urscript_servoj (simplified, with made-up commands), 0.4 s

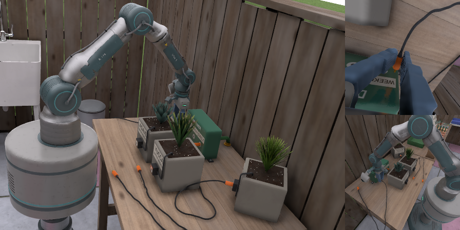R joints 0 40 98 8 43 8, 602 24 907, -1 9 -100, 23 97 9, 13. Torso joints 198. Base. Camera -329 -1190 1646, 54 73 -42, 83 -55 12
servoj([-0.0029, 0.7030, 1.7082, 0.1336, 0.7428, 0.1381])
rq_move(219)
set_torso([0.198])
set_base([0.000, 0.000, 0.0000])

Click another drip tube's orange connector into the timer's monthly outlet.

servoj([0.0927, 0.7252, 1.7182, 0.1473, 0.7241, 0.0211])
rq_move(255)
set_base([0.000, 0.000, 0.0001])
